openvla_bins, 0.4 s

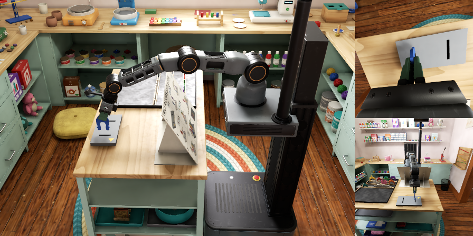R -346 -6 1755, -36 77 53, 1 -56 83, 5. Base. Camera 1879, -1 -83 -56

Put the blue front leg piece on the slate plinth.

128 130 129 128 128 128 8 128 128 128
